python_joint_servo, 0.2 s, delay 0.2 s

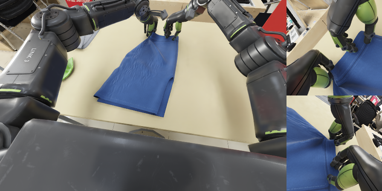R joints 83 13 -71 43 95 -66 -38, 657 -54 37, 0 1 -100, 47 88 1, 20, tips 15 30 124, 21 64 125, 4 64 125, -13 65 122, -28 67 109. L joints 89 17 -92 62 72 -54 31, 665 50 20, -1 -1 -100, -94 34 0, 0, tips 5 -56 117, 21 -42 120, 4 -64 128, -12 -50 121, -28 -53 109. Torso joints 260. Base. Head 9 63. Camera 86 9 428, 44 7 -89, 15 -99 0
right.servo_j([1.448, 0.230, -1.244, 0.746, 1.662, -1.154, -0.668])
right.gripper.move(0.020)
right.move_thumb(0.015, 0.030, 0.124)
right.move_index(0.021, 0.064, 0.125)
right.move_middle(0.004, 0.064, 0.125)
right.move_ring(-0.013, 0.065, 0.122)
right.move_little(-0.028, 0.067, 0.109)
left.servo_j([1.546, 0.299, -1.600, 1.082, 1.256, -0.949, 0.548])
left.gripper.move(0.000)
left.move_thumb(0.005, -0.056, 0.117)
left.move_index(0.021, -0.042, 0.120)
left.move_middle(0.004, -0.064, 0.128)
left.move_ring(-0.012, -0.050, 0.121)
left.move_little(-0.028, -0.053, 0.109)
torso.move(0.260)
base.move(0.000, 0.000, 0.000)
head.move(0.149, 1.101)

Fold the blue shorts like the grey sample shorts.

right.servo_j([1.448, 0.229, -1.243, 0.739, 1.663, -1.154, -0.673])
right.move_thumb(0.015, 0.029, 0.124)
right.move_index(0.021, 0.065, 0.125)
left.servo_j([1.538, 0.294, -1.601, 1.072, 1.256, -0.945, 0.544])
left.move_thumb(0.019, -0.073, 0.107)
left.move_index(0.019, -0.035, 0.116)
left.move_middle(0.005, -0.047, 0.120)
